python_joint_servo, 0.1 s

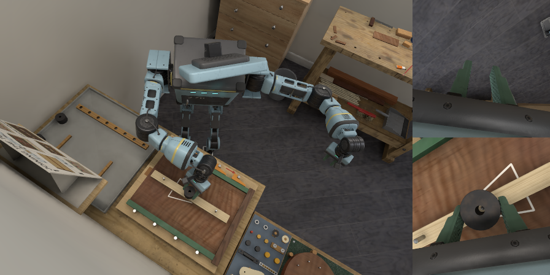R joints 121 8 -96 73 72 -95 -70, 616 -69 112, 31 -31 -90, -71 -70 0, 54. L joints 124 77 -88 73 86 -104 -48, 450 632 157, -5 5 -100, -69 -73 0, 30. Torso joints 418. Base. Camera 938 -92 1267, -47 8 -88, 0 100 9
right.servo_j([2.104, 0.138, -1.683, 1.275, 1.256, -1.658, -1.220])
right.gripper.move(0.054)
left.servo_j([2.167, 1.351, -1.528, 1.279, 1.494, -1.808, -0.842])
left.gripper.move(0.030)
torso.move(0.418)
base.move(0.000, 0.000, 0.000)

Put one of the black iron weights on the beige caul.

right.servo_j([2.097, 0.143, -1.685, 1.289, 1.249, -1.656, -1.209])
right.gripper.move(0.044)
left.servo_j([2.167, 1.352, -1.528, 1.280, 1.494, -1.808, -0.842])
